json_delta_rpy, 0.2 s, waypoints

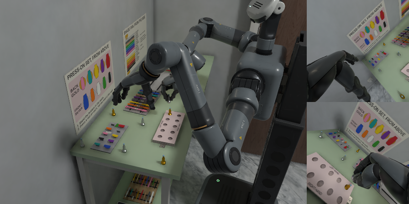R 412 115 125, 3 2 -100, 96 29 3, 1, tips 17 37 123, 24 57 125, 6 51 124, -14 42 57. L 381 472 315, 0 0 -100, -100 0 0, 96, tips 17 13 122, 29 -106 123, 6 -107 125, -18 -107 121. Base. Camera -5 1107 790, 38 -75 -54, -89 -45 0

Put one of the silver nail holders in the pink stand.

{"right": {"position": {"x": -38.9, "y": 13.0, "z": -12.1}, "rotation": {"roll": 0.0, "pitch": 0.1, "yaw": 0.1}, "grip": 0.00, "thumb": {"thumb_x": 1.0, "thumb_y": 8.8, "thumb_z": -2.9}, "index": {"index_x": -1.0, "index_y": -8.0, "index_z": -3.0}, "middle": {"middle_x": 0.0, "middle_y": -1.0, "middle_z": 0.0}, "ring": {"ring_x": 0.2, "ring_y": -0.8, "ring_z": 0.5}}, "left": {"position": {"x": 0.0, "y": -0.3, "z": 0.3}}}
